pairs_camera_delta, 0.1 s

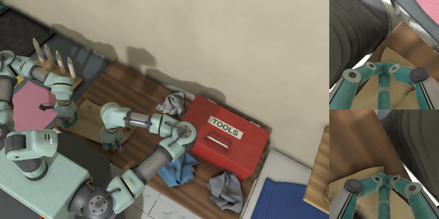R -238 163 1265, -17 61 77, -98 -9 -15, 0, tips 0 -3 146, -1 7 147, -11 7 145. L -438 64 1301, -17 66 73, -65 -63 42, 0, tips 0 7 146, 5 -5 147, -8 -4 146. Base. Camera 1232, 10 -51 -85

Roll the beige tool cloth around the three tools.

R: grip=+31 thumb thumb_x=+0 thumb_y=+24 thumb_z=-17 index index_x=-27 index_y=-23 index_z=-28 middle middle_x=+26 middle_y=-15 middle_z=-20 | L: thumb thumb_x=+0 thumb_y=-3 thumb_z=-1 index index_x=-4 index_y=+3 index_z=-3 middle middle_x=+5 middle_y=+2 middle_z=-2 | base forward=+0 left=+0 turn_left=+0.0
